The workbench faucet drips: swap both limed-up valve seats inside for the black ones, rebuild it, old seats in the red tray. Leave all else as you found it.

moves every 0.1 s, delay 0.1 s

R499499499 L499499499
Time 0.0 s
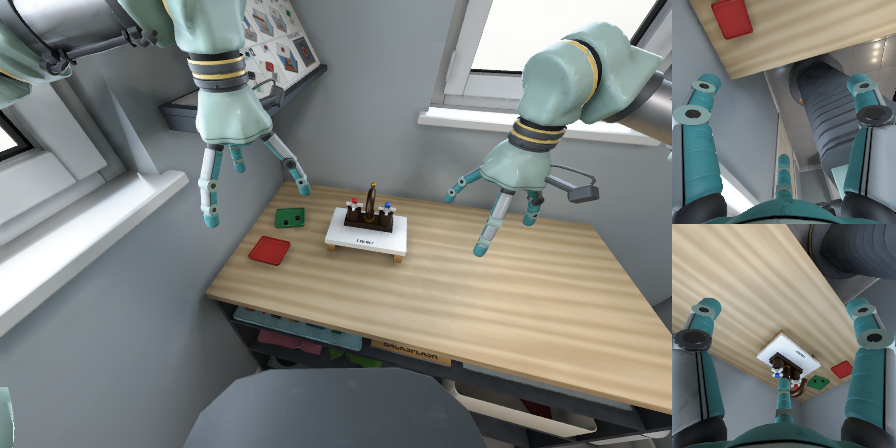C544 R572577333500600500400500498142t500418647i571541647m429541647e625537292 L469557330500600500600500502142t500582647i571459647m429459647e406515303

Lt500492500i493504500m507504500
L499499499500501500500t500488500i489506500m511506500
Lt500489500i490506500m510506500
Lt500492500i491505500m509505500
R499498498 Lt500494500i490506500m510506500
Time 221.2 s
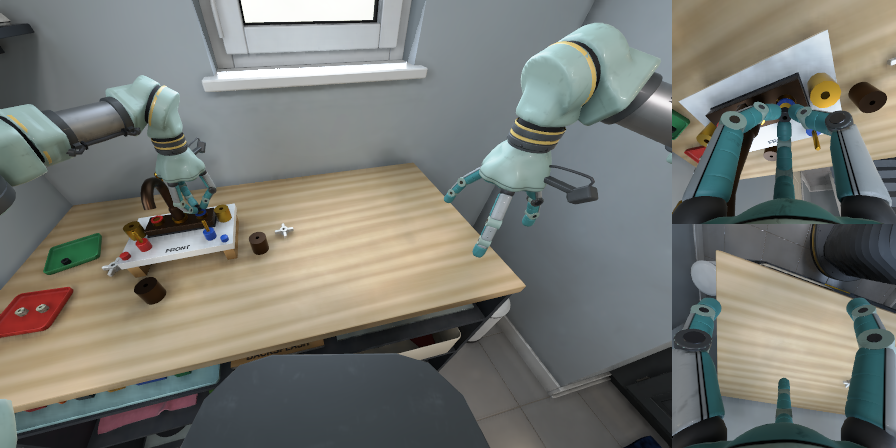C544 R572577333500600500400500498142t500418647i571541647m429541647e625537292 L414598368494600498593506537011t500514646i512494646m489494646e393537302

L500506499
hold
hold
Li489506494m510508494
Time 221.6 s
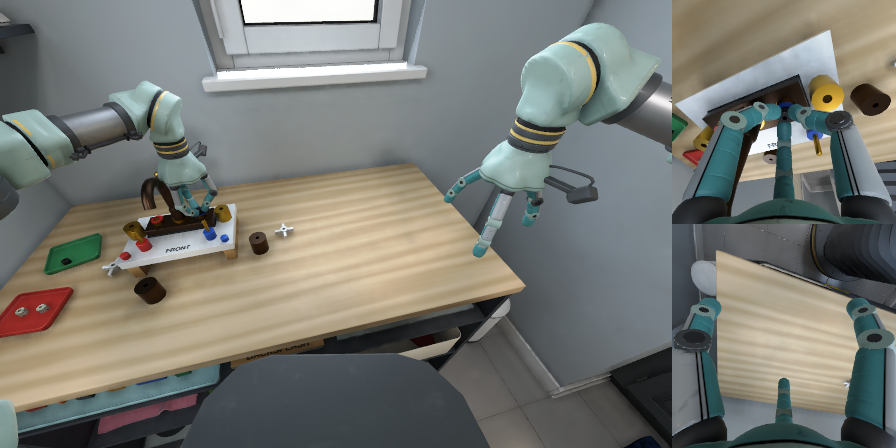C544 R572577333500600500400500498142t500418647i571541647m429541647e625537292 L414599368494600498593506537011t500514646i512494646m489494646e393538303

hold
hold
L500494498
L500488498
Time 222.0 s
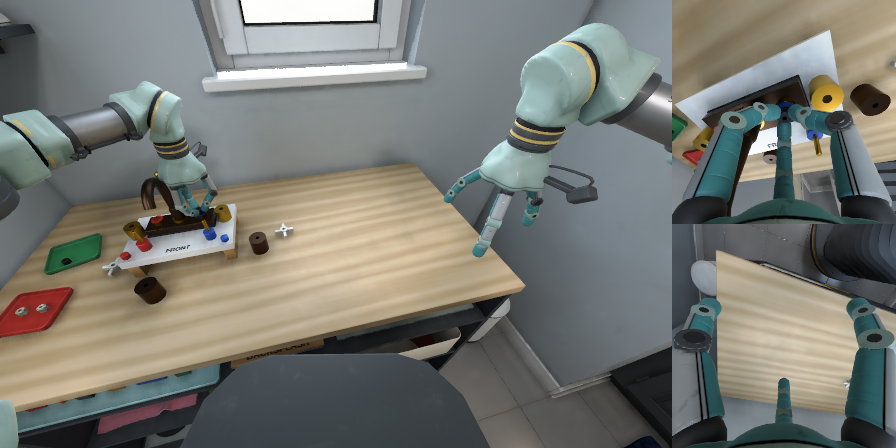C544 R572577333500600500400500498142t500418647i571541647m429541647e625537292 L414599368494600498593506537011t500514645i511494646m489494646e393538303

L500486498
hold
hold
hold
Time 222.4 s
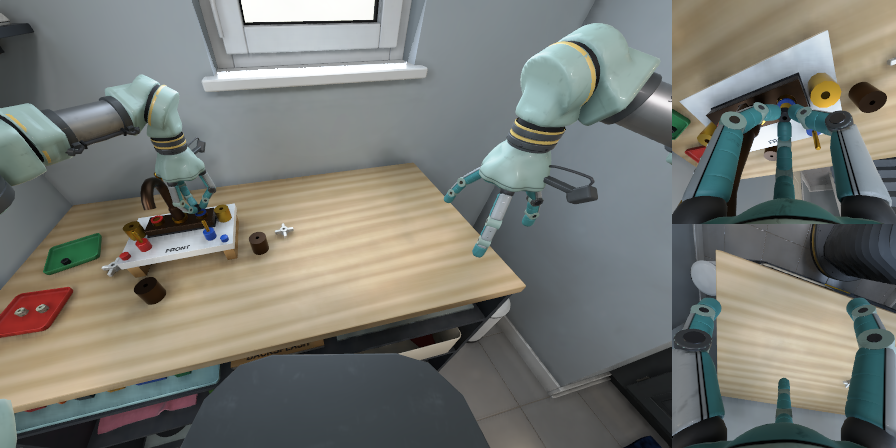C544 R572577333500600500400500498142t500418647i571541647m429541647e625537292 L414597368494600498593506537011t500514646i511494646m489494646e393536302

L500498499
hold
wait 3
L500503499
L501507500
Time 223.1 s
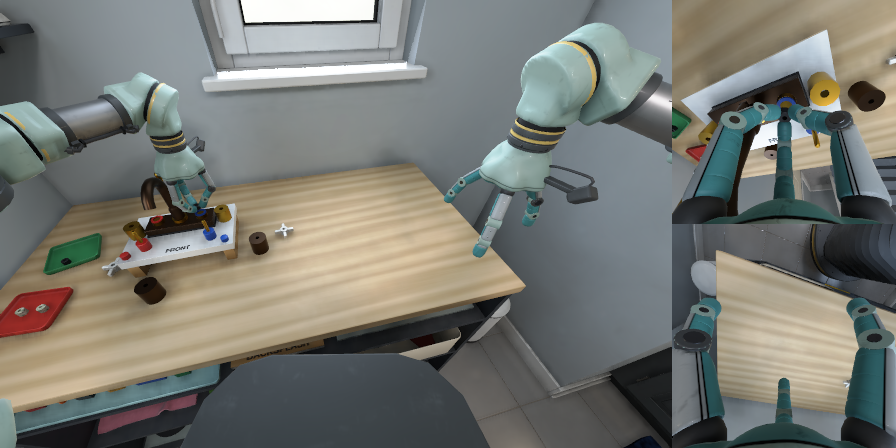C544 R572577333500600500400500498142t500418647i571541647m429541647e625537292 L414596368494600498593506537011t500514646i511494646m489494646e394536302

L501510500i490508494m511507493
L501510499
L500507499
L500504498
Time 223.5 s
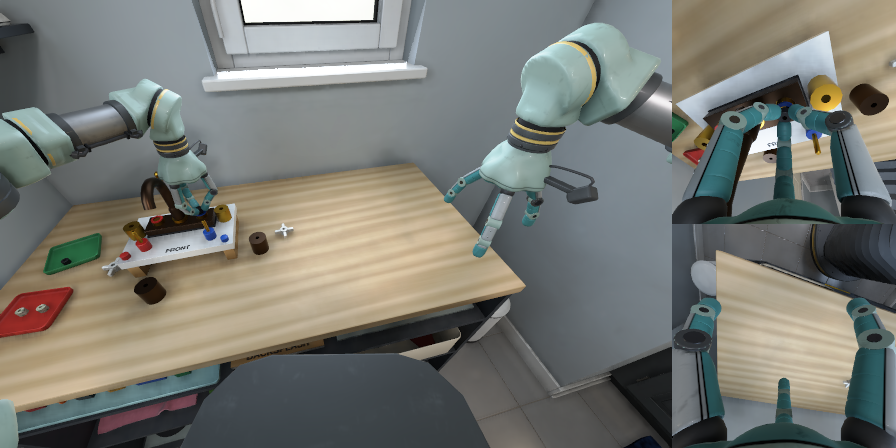C544 R572577333500600500400500498142t500418647i571541647m429541647e625537292 L415599368494600498593506537011t500514646i512494646m489494646e394538303

hold
hold
hold
L500500499500501500500t500492497i492505496m508505496
Lt500497499i497502499m503502499
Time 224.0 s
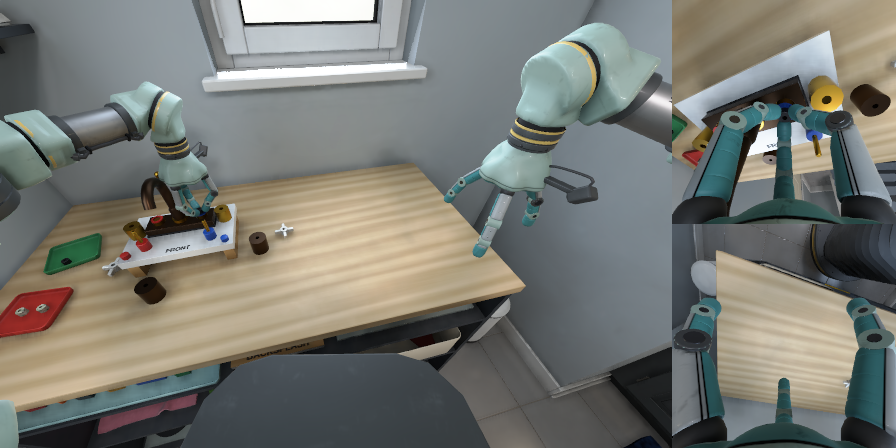C544 R572577333500600500400500498142t500418647i571541647m429541647e625537292 L415600368494600498593506537011t500514646i512494646m489494645e393538303

L500500499500502500500t500501500i501500500m499500500
L500499499t500502500i502499500m498499500
L500494499t500503500i503498500m497498500
L500486498501500500500t500502499
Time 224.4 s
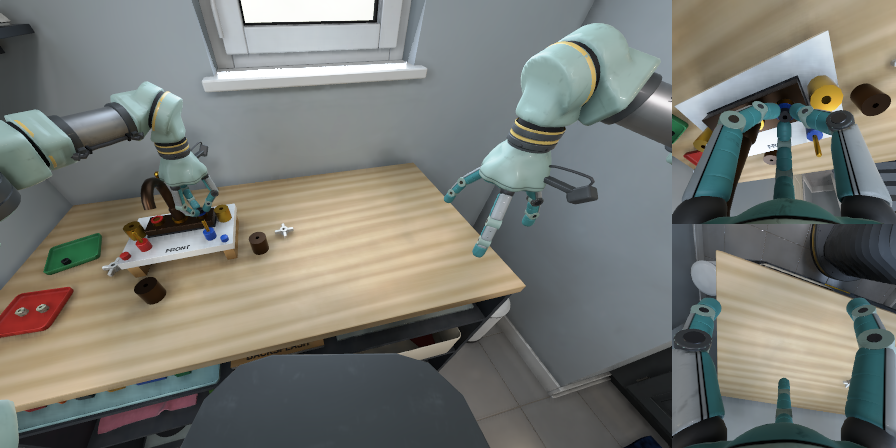C544 R572577333500600500400500498142t500418647i571541647m429541647e625537292 L415600368494600498593506536015t500517646i514494646m488493645e393538303

L500480498501499500500
L500479498501498500500t500501500i502498500m497498500
L500484498m497498501
Lt500501501
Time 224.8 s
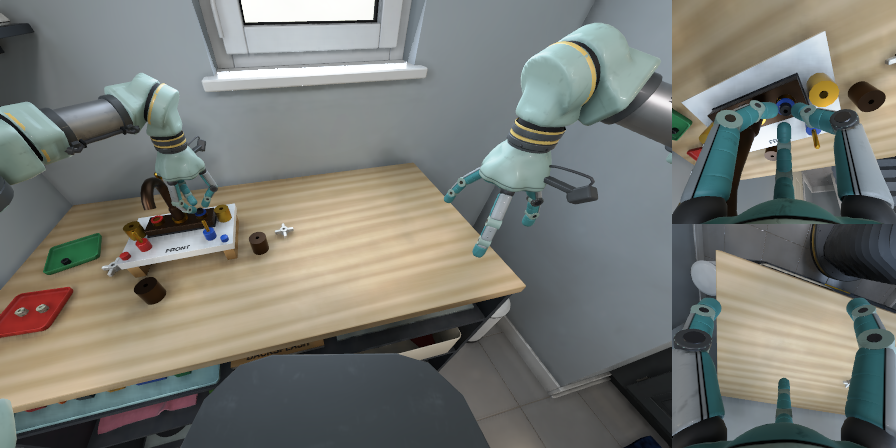C544 R572577333500600500400500498142t500418647i571541647m429541647e625537292 L415595368494600499593506537020t500519646i516492646m485491646e394535302

hold
hold
hold
hold
hold
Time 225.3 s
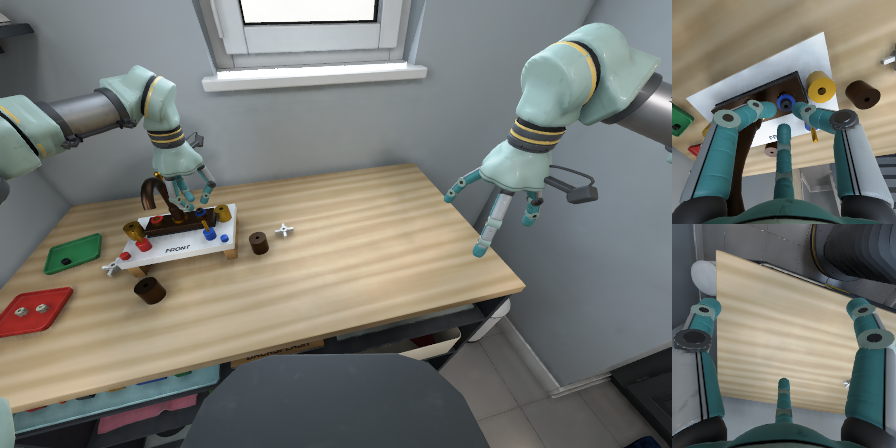C544 R572577333500600500400500498142t500418647i571541647m429541647e625537292 L415593368494600499593506537023t500520646i517491646m483490647e394534302

L500488499
L500476499
L500462499
L501453498
L501449498
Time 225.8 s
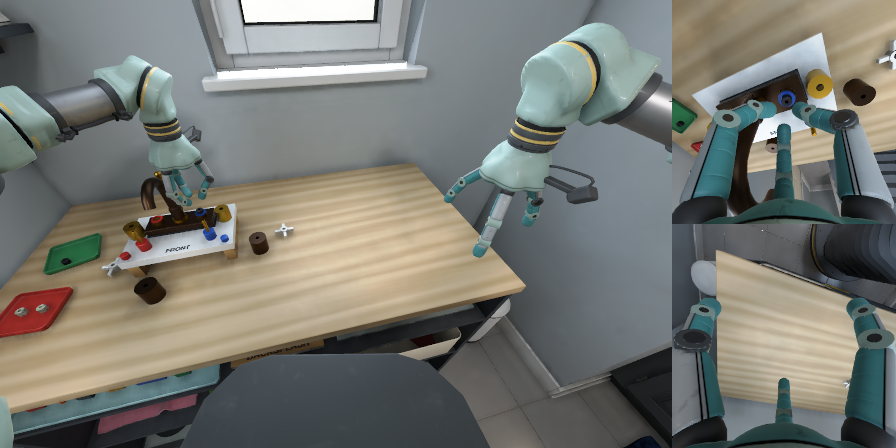C544 R572577333500600500400500498142t500418647i571541647m429541647e625537292 L415588368494600499593506537023t500520646i517491646m483490647e395531302

L498447498500499500500
L489447494500493499500
L477449489500485499500
L460461482500474499500
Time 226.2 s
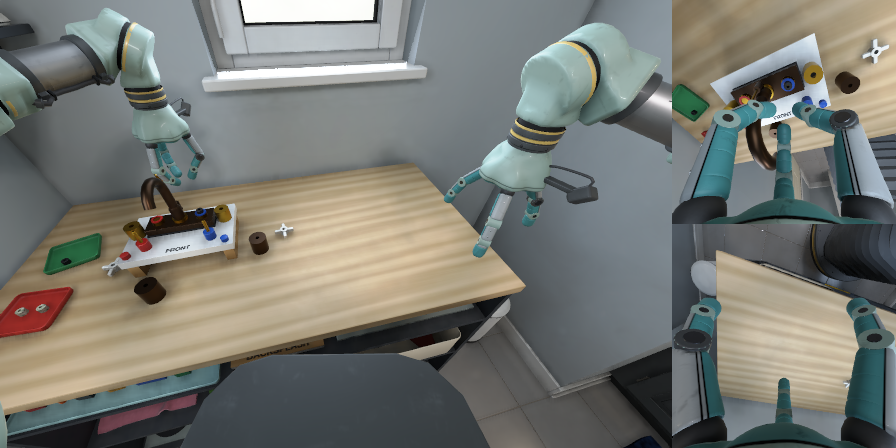C544 R572577333500600500400500498142t500418647i571541647m429541647e625537292 L413571368494600499591506540023t500520646i517491646m483490647e398520300

L446477477500466499500
L441502475501462499500
L442524475501462499500
L447541477501465499500
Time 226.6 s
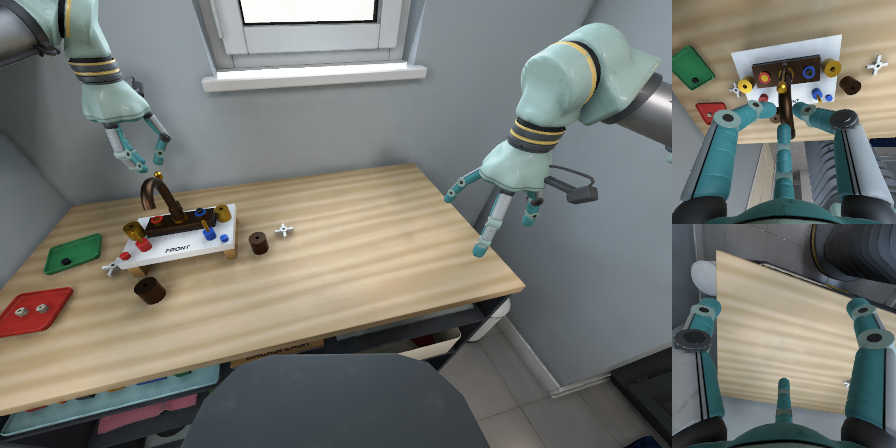C544 R572577333500600500400500498142t500418647i571541647m429541647e625537292 L398565362496600498573504568023t500520646i517491646m483490647e389520293

L450550478501467499500
L452553479501468500500
L453555479501469500500
L453554479501468500500
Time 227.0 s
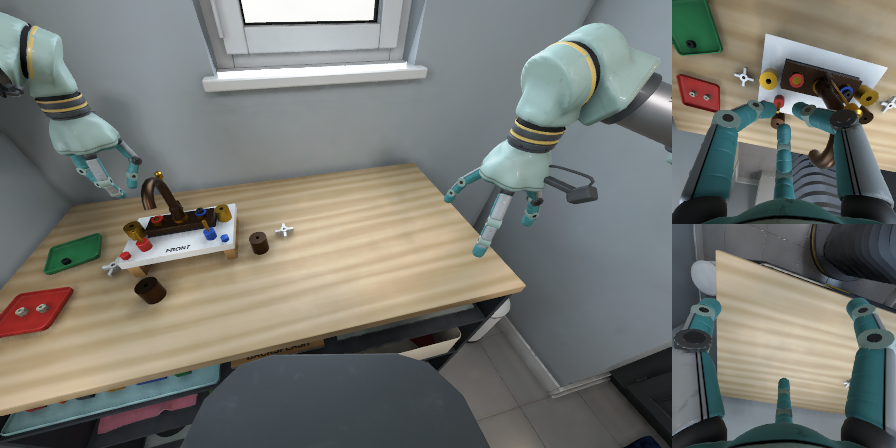C544 R572577333500600500400500498142t500418647i571541647m429541647e625537292 L383580355498600498545503589023t500520646i517491646m483490647e379531286

L452554479501468499500
L450551478501467499500
L447548476501465500500
L444542475501463500500
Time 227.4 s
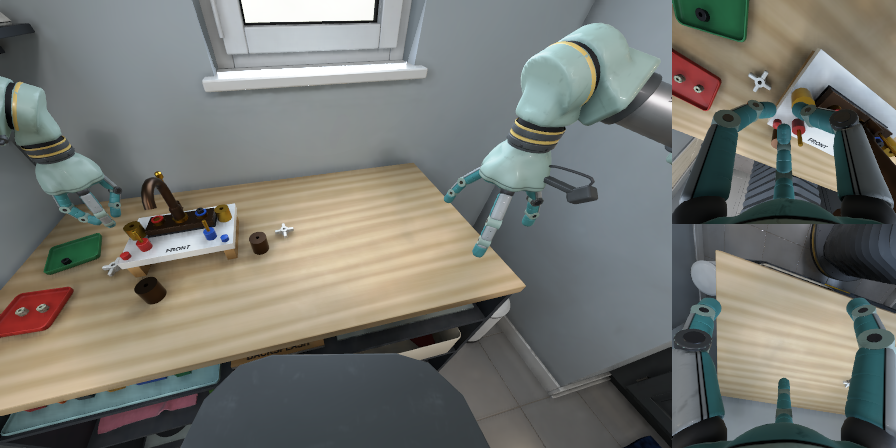C544 R572577333500600500400500498142t500418647i571541647m429541647e626537292 L371595350500600498517502598023t500520646i517491646m483490647e373539281

L441538474501461500500
L439532474502460500500
L441527474502460501500
L449521477501466501500
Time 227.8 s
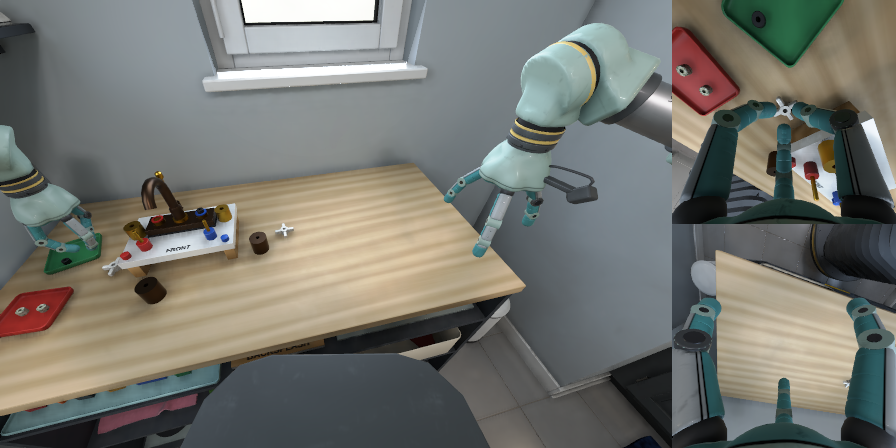C544 R572577333500600500400500498142t500418647i571541647m429541647e626537292 L351609342501600499473501596023t500520646i517491646m483490647e368548274

L461515482501473501500
L476508488
L488503493501491501500
hold
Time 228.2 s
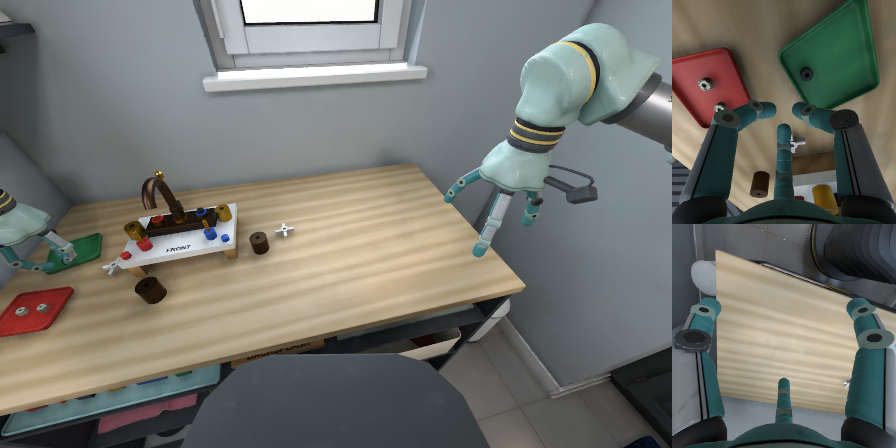C544 R572577333500600500400500498142t500418647i571541647m429541647e626537292 L339614338501600500448500586023t500520646i517491646m483490647e367550272

hold
L501498499500500500500
hold
hold
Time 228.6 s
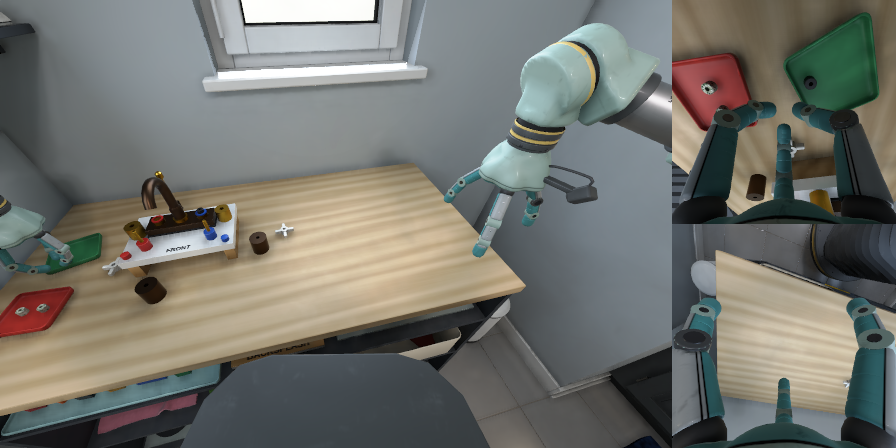C544 R572577333500600500400500498142t500418647i571541647m429541647e626537292 L338614337500600500446500584023t500520646i517491646m483490647e367550272

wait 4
L502497499
hold
hold
L502498499
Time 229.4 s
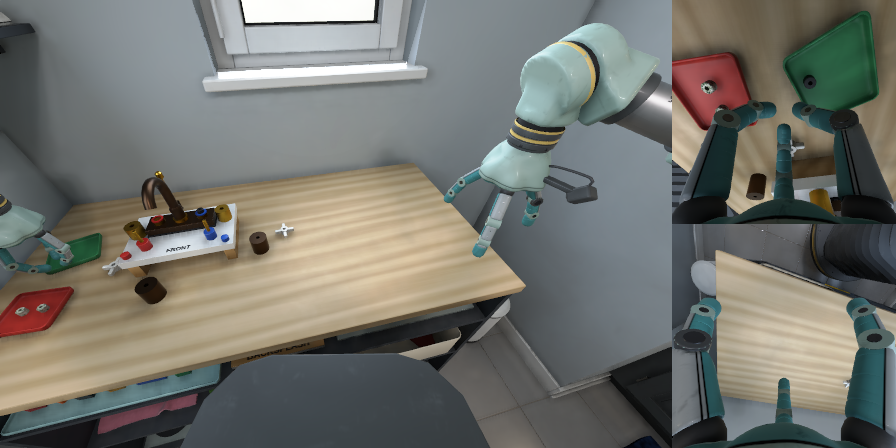C544 R572577333500600500400500498142t500418647i571541647m429541647e626537292 L338614337500600500446500584023t500520646i517491646m483490647e367550272

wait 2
L498500502502500502500
L493501507505500505500
L487502514509500508500
L483503518511500510500
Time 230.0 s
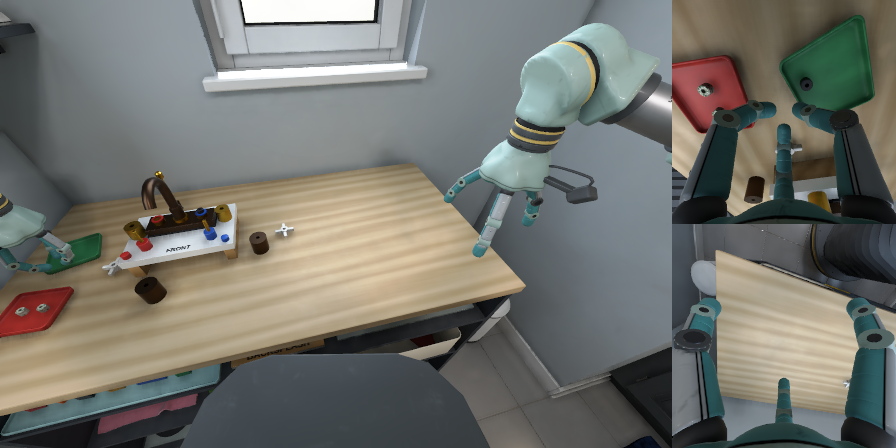C544 R572577333500600500400500498142t500418647i571541647m429541647e626537292 L336614339497600504446495584023t500520646i517491646m483490647e367551272

L483503518511500510500
L486503515509500509500
hold
L496500504504500504500
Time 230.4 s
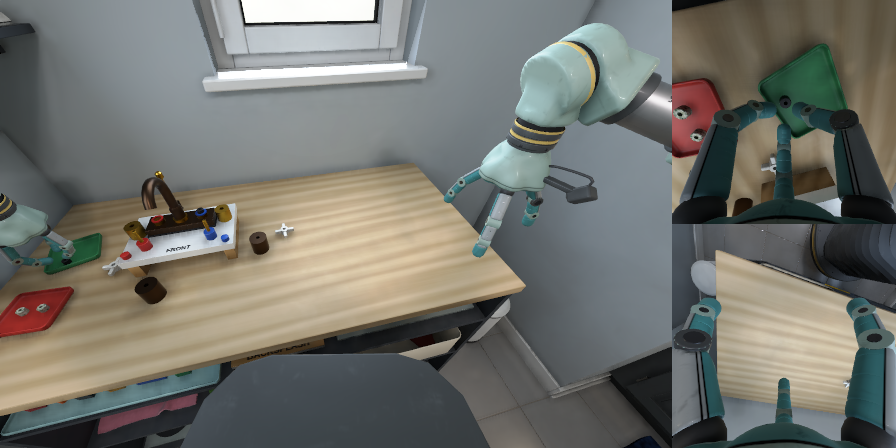C544 R572577333500600500400500498142t500418647i571541647m429541647e626537292 L332616344488598513447483583023t500520646i517491646m483490647e367552271

hold
hold
hold
hold
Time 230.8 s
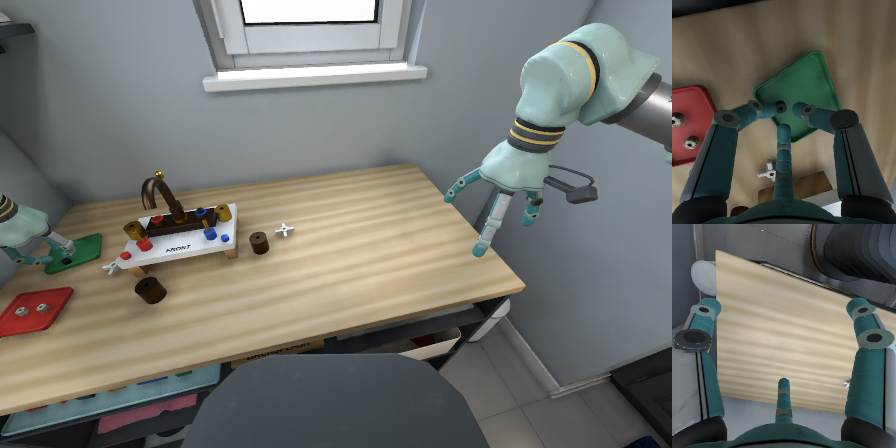C544 R572577333500600500400500498142t500418647i571541647m429541647e626537292 L331616345486598515447479583023t500520646i517491646m483490647e366553271

hold
L501504499t500499500i499500500m502501500
L501510499t500495498i495503498m506504497
L500514499t500499500i499500500m501501500
L501514499t500496499i495502498m505503498
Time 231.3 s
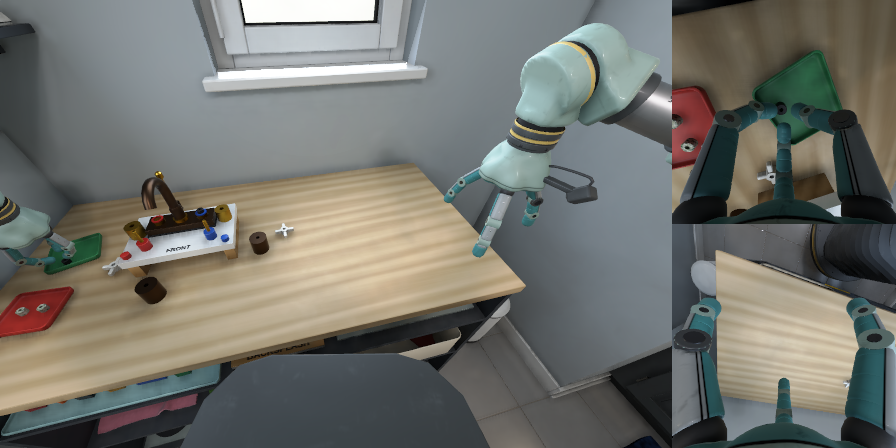C544 R572577333500600500400500498142t500418647i571541647m429541647e626537292 L331619345486598515447479582016t500517646i514492645m487493645e366554271

L501509499t500499501i500500501m500500501
Lt500499500i499501500m501501500
L501500499500501500500t500496498i494503498m506503497
Lt500499500i501500500m500499500
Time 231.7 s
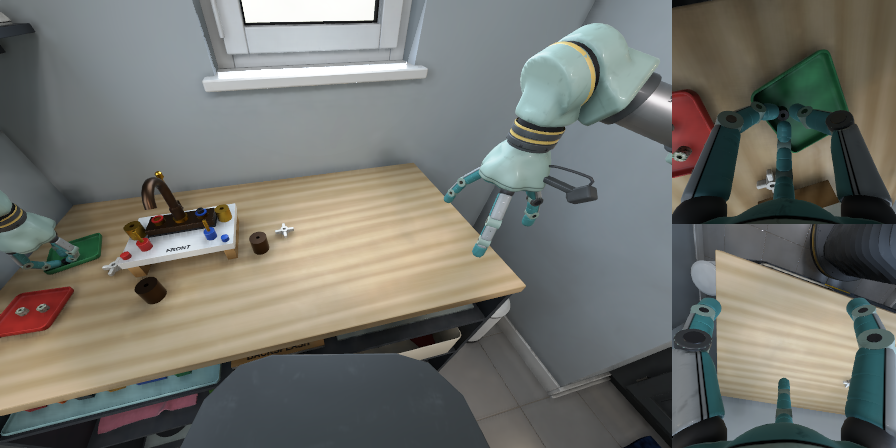C544 R572577333500600500400500498142t500418647i571541647m429541647e626537292 L331621345486598515447479583014t500515646i513492645m487493646e366555271

L499498501t500497499i497502498m504502498
L498498503500501500500t500501501i502499502m497498502
L497498505t500499500i498501500m501501500
L496498505t500498499i496502499m503502499
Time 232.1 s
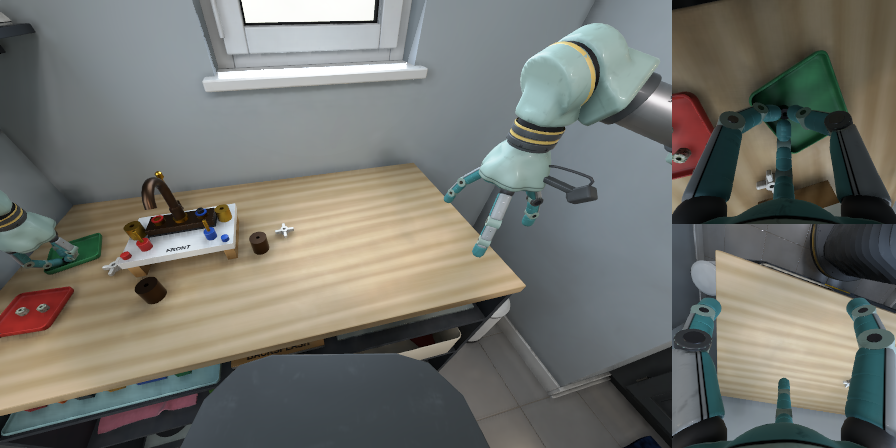C544 R572577333500600500400500498142t500418647i571541647m429541647e626537292 L330621346486598515448480583010t500513645i511493645m489494645e367555273

L497498504t500500499i498501499m502501499
Lt500504501i503498501m496498501
L500495500t500508502i508496502m492495502
L501491499500498500500i507496502
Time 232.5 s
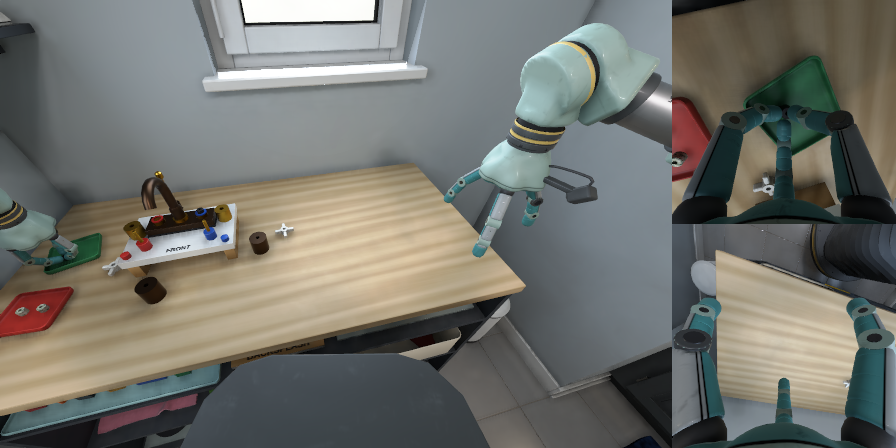C544 R572577333500600500400500498142t500418647i571541647m429541647e626537292 L329621347486598515449480583011t500515645i511494645m489494645e368555275

hold
hold
Li501499500
hold
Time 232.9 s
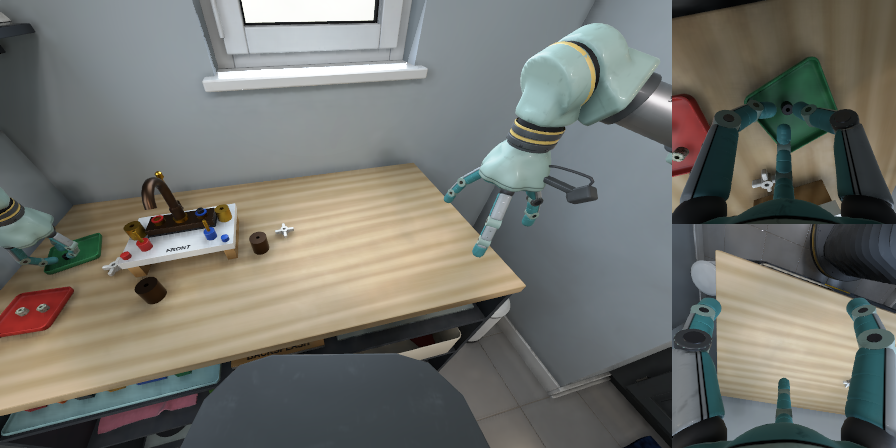C544 R572577333500600500400500498142t500418647i571541647m429541647e626537292 L329620347486598515447480582023t500520647i517490647m483490646e368555275

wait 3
L499503502
L497508504t500496500i497502500m503502500
L497509505t500495500i496502500m504502500
L499505503500501500500t500495500i496502500m504502500
Lt500495500i496502500m504502500
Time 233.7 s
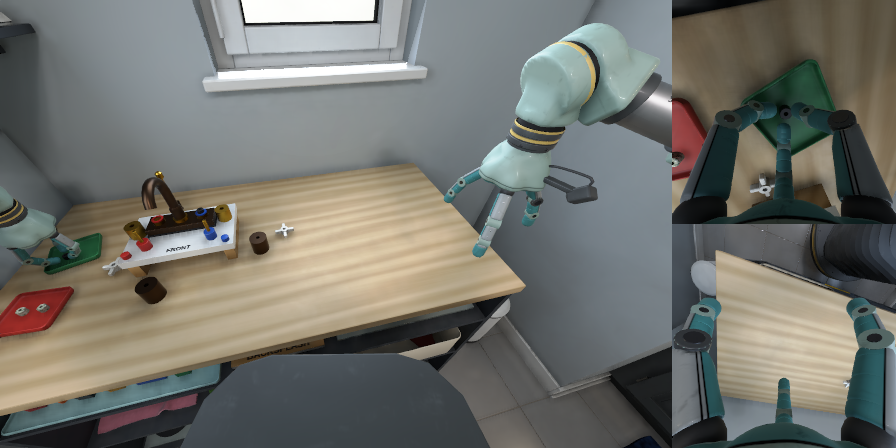C544 R572577333500600500400500498142t500418647i571541647m429541647e626537292 L328622349486598515447480582017t500516647i515491647m486491646e370556278

L501499499500502501500t500499499i498501499m501501499
Lt500495498i494504497m506504497
L501497498t500492496i489507494m511507494
L501490499500501500500t500490495i487507493m513507493
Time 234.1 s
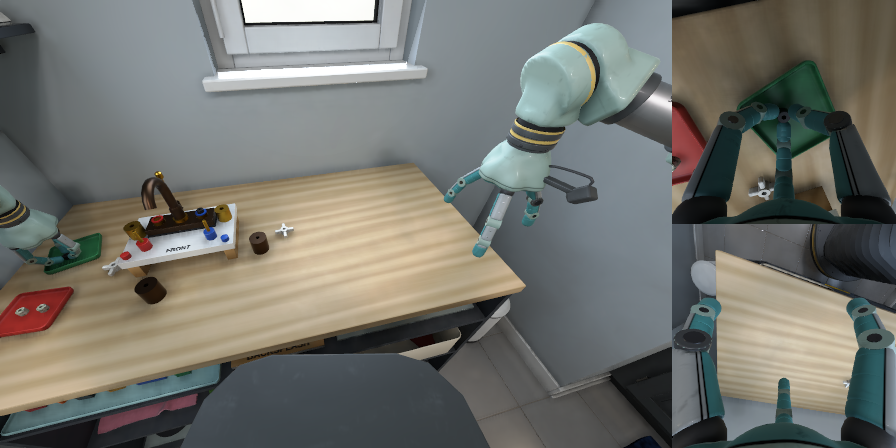C544 R572577333500600500400500498142t500418647i571541647m429541647e626537292 L328622349486598515449480583012t500514646i512493646m488493646e370556279

L502483498i488507493
L508481494
L515484488
L522489483
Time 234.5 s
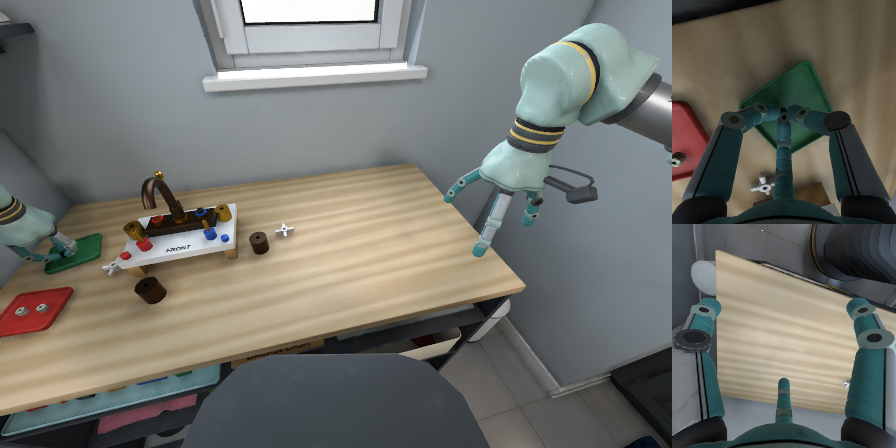C544 R572577333500600500400500498142t500418647i571541647m429541647e626537292 L328619348486598515449480584011t500513646i512493646m489493646e369554276

L526493478
L529496477
L530498476
L529499477
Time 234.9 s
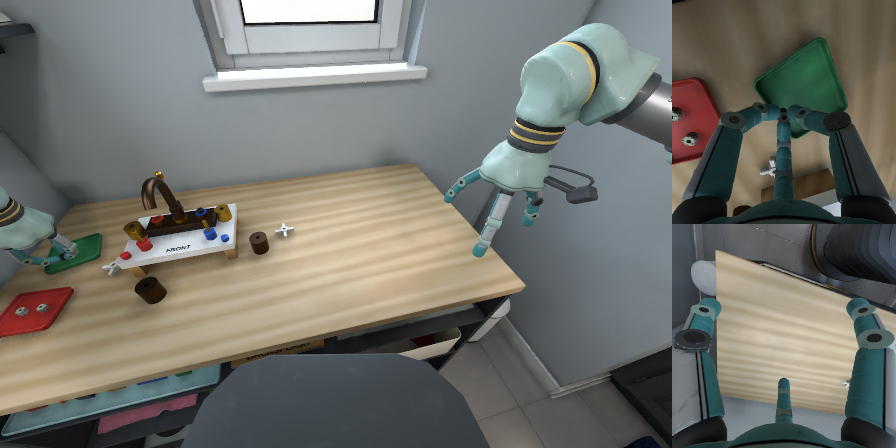C544 R572577333500600500400500498142t500418647i571541647m429541647e626537292 L336617343486598515449480584011t500513646i512493646m489493646e364553265

L527500479
L520505484
L513511490
L507515495
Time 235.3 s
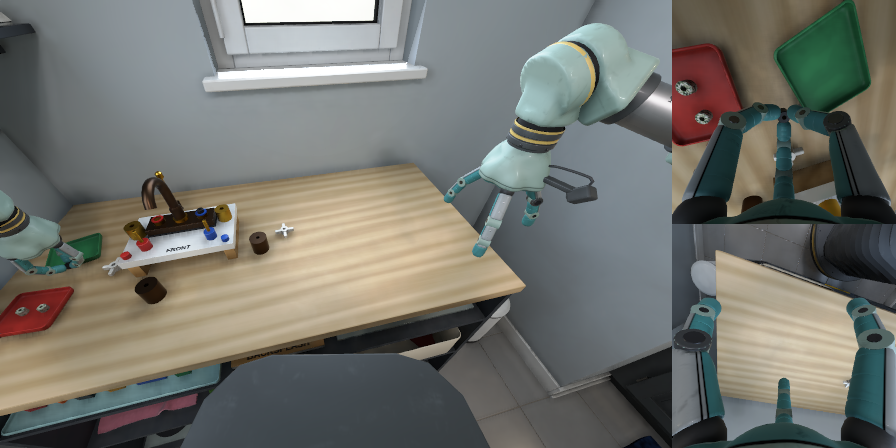C544 R572577333500600500400500498142t500418647i571541647m429541647e626537292 L343618337486598515449480584011t500513646i512493646m489493646e361553258

L503516497500500500500t500493496i491505495m509505495
L501511499t500498499i497502499m503502499
L501506499500501500500t500501500i501500500m499500500
Lt500502500i502499500m498499500
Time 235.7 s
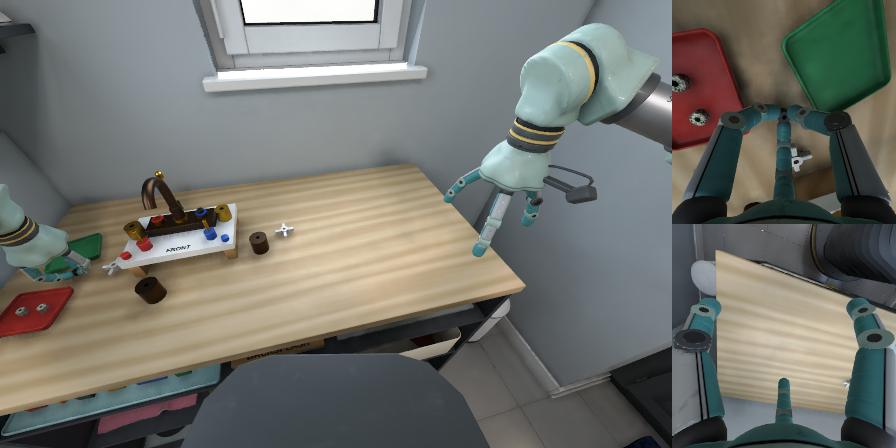C544 R572577333500600500400500498142t500418647i571541647m429541647e626537292 L344622336486598515449480584011t500514646i512493646m488493646e361554258

L501499499499502500500t500503500i503498500m497498500
L500498499497501498500t500503500
L500497500494500495500
L499496501489499491500t500502500i502499500m498499500
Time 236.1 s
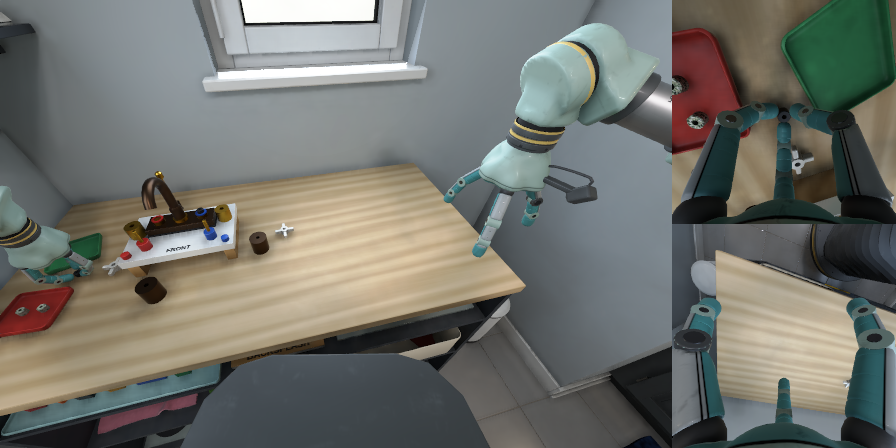C544 R572577333500600500400500498142t500418647i571541647m429541647e626537292 L344623336487598514450482585019t500517646i515492646m485491646e362555260

L499495501486499487500t500502500
L499495502486499487500i501499500
L500495501488499489500i501499500
hold
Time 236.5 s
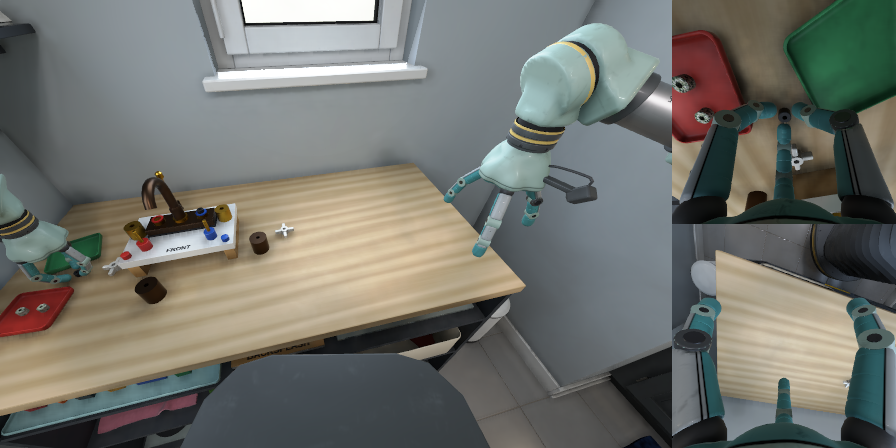C544 R572577333500600500400500498142t500418647i571541647m429541647e626537292 L343623337499600500448499585022t500519646i517491646m484491646e366554271

L502496499
hold
Lm499499500
L501498499
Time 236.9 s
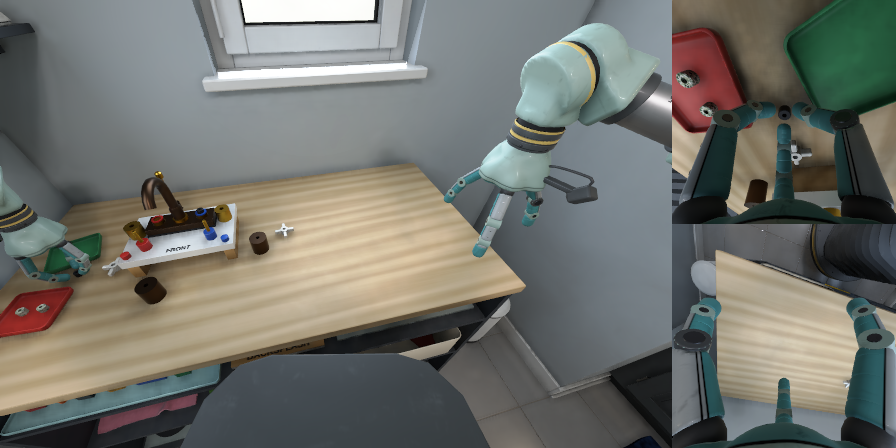C544 R572577333500600500400500498142t500418647i571541647m429541647e626537292 L344622337503600495448506585023t500520646i517490646m484491646e368554274

hold
hold
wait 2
L501501499500500499500
L502504499t500497500i497502500m502502500
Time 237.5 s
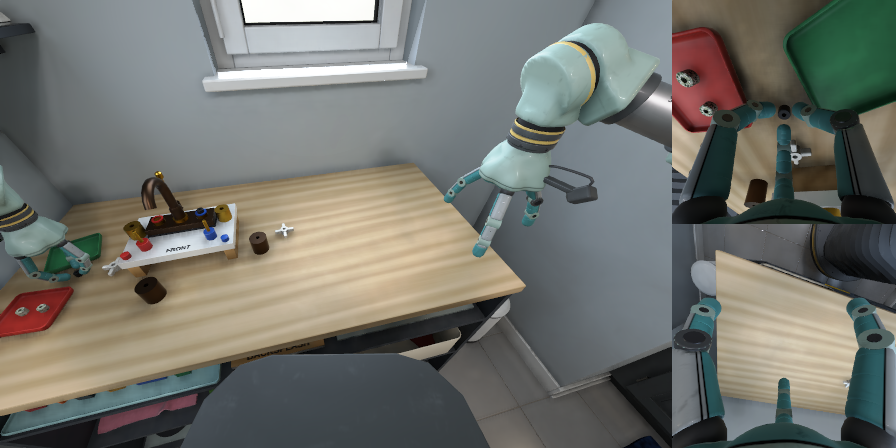C544 R572577333500600500400500498142t500418647i571541647m429541647e626537292 L344622337503600495448506585024t500520646i517490646m483490646e368554274

L502504499t500496500i496502500m503502500
L502502499500501500500
Lt500496500i496502500m503502500
L501499499500502500500t500496500i496502500m503502500
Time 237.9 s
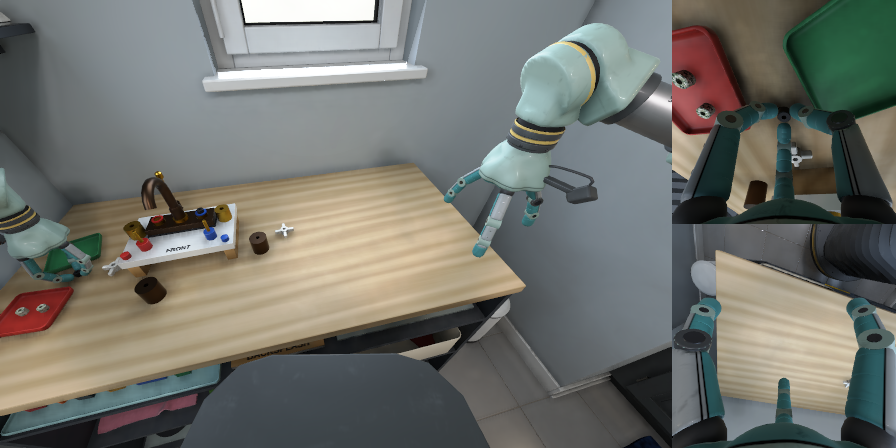C544 R572577333500600500400500498142t500418647i571541647m429541647e626537292 L344624337504600495448506585017t500516646i514492646m485491646e368554274

L501498499500502500500m503502500
L502497500t500499500i498502499m501501500
L508491503500496500500t500495498i493505496m506503497
L516483507500490500500t500491495i488508492m511506493
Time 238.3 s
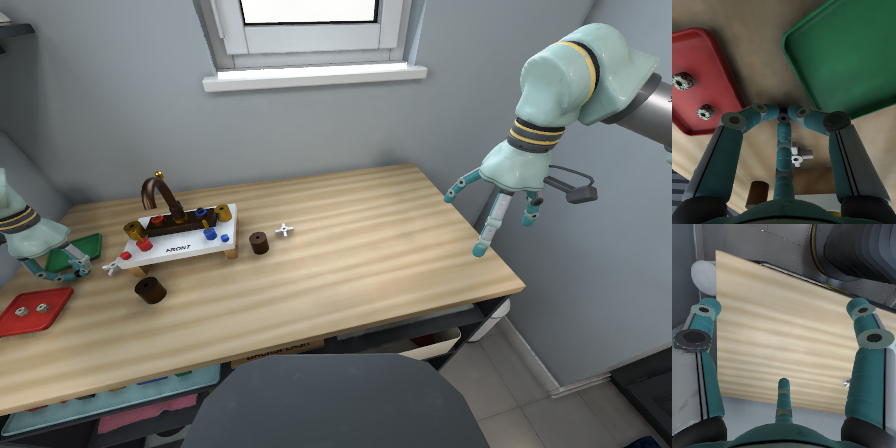C544 R572577333500600500400500498142t500418647i571541647m429541647e626537292 L344623337504600495450506586013t500514647i512492647m486493647e368554275

L528470513500481500500t500490494i487508492m513507492
L538459518500473500500
L546452522500468501500t500494497i492505496m507504497
L550448524500465501500
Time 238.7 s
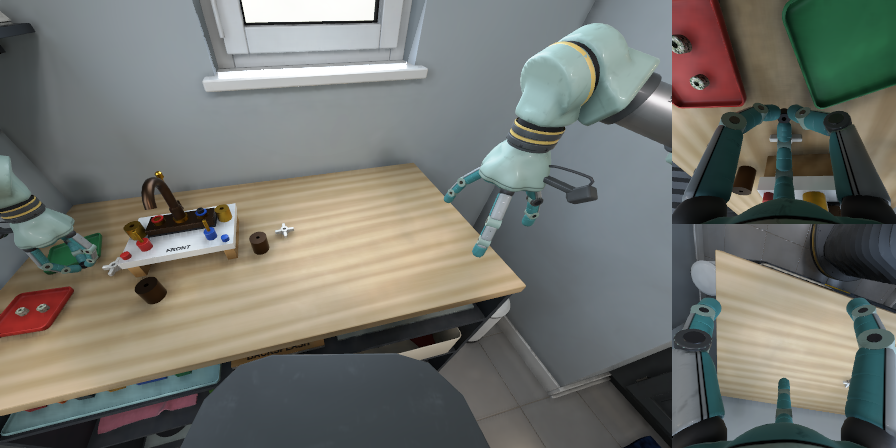C544 R572577333500600500400500498142t500418647i571541647m429541647e626537292 L350617340505600496437507577011t500513646i511493646m488493645e369552275

L551448525500464500500t500493497i492506495m508504496
L552449526500462500500t500492496i490507494m510505494
L556456527500459500500t500493497i491506495m509504495
L560464529500456500500i492505496m507504496
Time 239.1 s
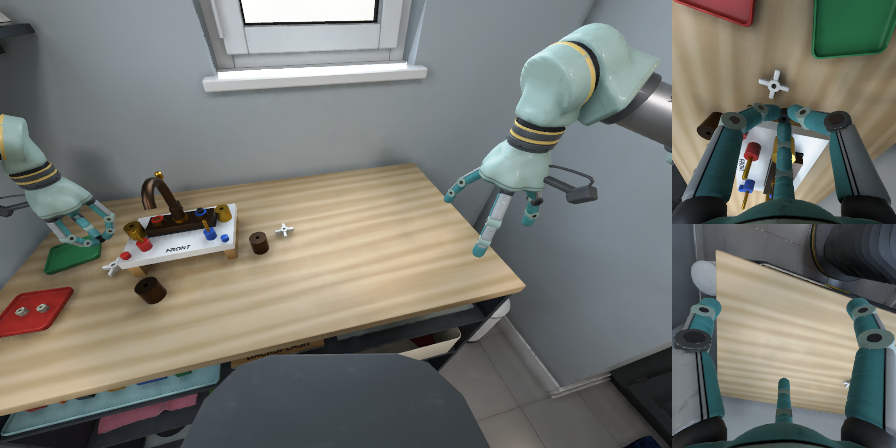C544 R572577333500600500400500498142t500418647i571541647m429541647e625537292 L367600349506600498411506545011t500514646i511493646m488493645e372544281

L563472530500454500500i491506495m508504496
L560480530500455500500t500491496i489507494m510505495
L547494523500465500500t500490495i488507493m511506494
L531506515500478499500
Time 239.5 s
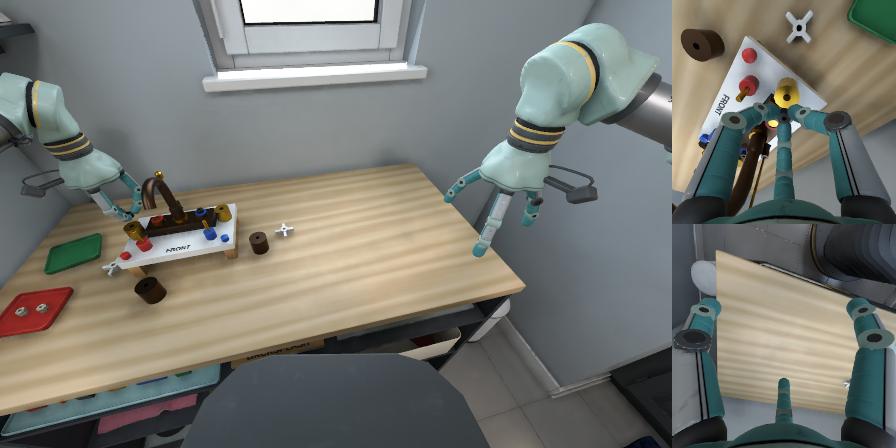C544 R572577333500600500400500498142t500418647i571541647m429541647e625537292 L385592359506600501400506500011t500513646i511493646m488493645e378542289

L516510506500489499500t500492496i490506494m509505495
L507508502t500494497i492506496m507504497
hold
hold
